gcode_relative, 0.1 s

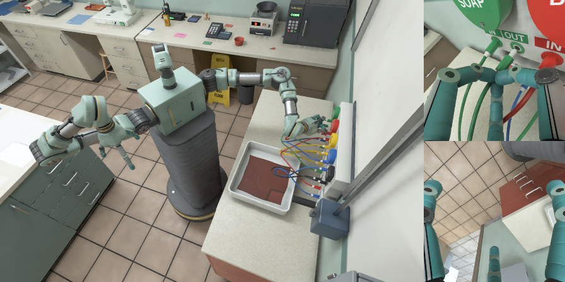R 217 -345 441, 0 0 -100, 57 82 0, 142, tips 0 -82 147, 71 41 147, -71 41 147. L 563 529 211, 16 90 -41, 99 -14 9, 1, tips 0 10 131, 8 -1 135, -8 0 135. Base. Camera 852 -349 1132, -51 33 -79, 63 77 -8

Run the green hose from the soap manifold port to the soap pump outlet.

T2 G91 G1 X1.9 Y1.3 Z0.8 A0.0 B0.0 C0.0 S0.0
